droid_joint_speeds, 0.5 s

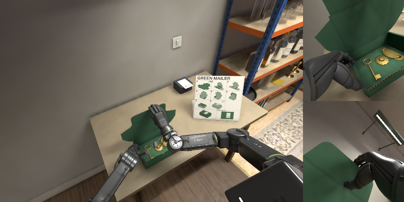R joints 53 25 -73 99 -52 -69 93, 635 -43 1045, 95 -2 -30, 30 -1 95, 51, tips 13 10 105, 17 72 105, 4 74 105, -10 72 103, -23 74 92. L joints 61 43 -77 104 44 -54 71, 551 89 872, -3 -34 -94, -100 6 1, 57, tips 12 -4 105, 18 -74 106, 4 -73 106, -11 -75 102, -23 -77 91. Torso joints 711. Base. Camera 106 198 1672, 66 -31 -68, -48 -87 -8

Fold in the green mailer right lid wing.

[-0.21, -0.03, 0.06, -0.06, -0.41, 0.01, 0.15, 0.13, 0.000, -0.008, 0.000, 0.002, 0.015, 0.000, -0.002, 0.010, 0.000, 0.000, 0.013, 0.000, 0.001, 0.010, -0.002, 0.00, 0.00, 0.00, -0.01, 0.00, 0.01, -0.01, 0.25, 0.000, 0.000, 0.000, 0.000, 0.000, 0.000, 0.000, -0.002, -0.002, 0.000, 0.000, 0.000, 0.000, 0.000, 0.000, 0.002, 0.000, 0.000, 0.000]
